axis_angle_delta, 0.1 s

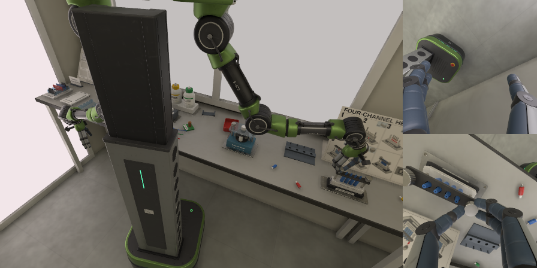R 69 -837 973, 0 1 -100, -32 95 1, 15, tips 0 -16 144, 12 16 146, -12 16 146. L 195 548 765, -4 -24 -97, 87 47 -15, 126, tips 0 75 145, 12 -74 147, -12 -74 147. Base. Camera -686 -319 1663, 77 13 -63, 19 -98 4

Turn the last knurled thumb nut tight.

right position: 0.1 -0.1 0.0; rotation: -0.07 0.02 -1.00 6.6; gripper: 0.0; thumb: 0.0 1.4 -0.6; index: 0.0 -1.2 -0.5; middle: 0.0 -1.0 -0.4
left position: 0.0 0.0 0.0; rotation: -0.97 -0.25 -0.03 0.1
base: 0.0 0.0 0.0
